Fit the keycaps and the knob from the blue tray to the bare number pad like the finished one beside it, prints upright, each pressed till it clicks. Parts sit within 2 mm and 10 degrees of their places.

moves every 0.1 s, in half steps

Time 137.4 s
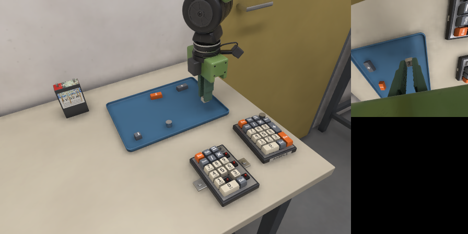C541 R514606389500600500551500414014e581454358

R509492406500434500500
R507502404498432500500
R507500404500432500500
R509500406500432500500
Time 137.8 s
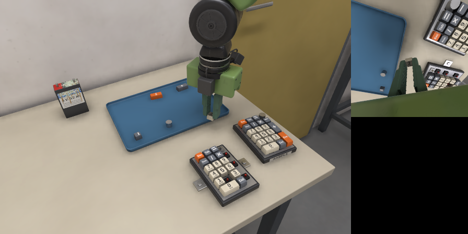C541 R516605369500600500587500450014e582450345

R509500404498432500500
R507500404498432500500
R507500404500432500500
R507502404500432500500
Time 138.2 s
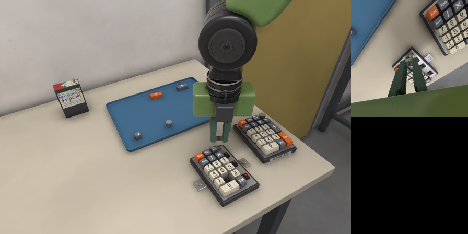C541 R518605348500600500600500500014e583447333

R508504408498434500500
R507506424498446500500
R505508444500460500500
R503508466500476500500
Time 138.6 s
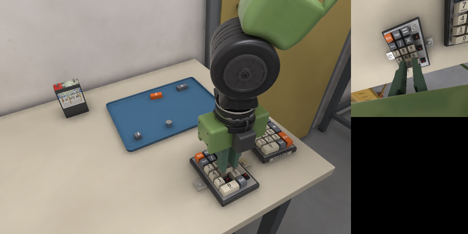C541 R519607331500600500592500540014e582447324

R501506484500488500500
hold
hold
R500500500
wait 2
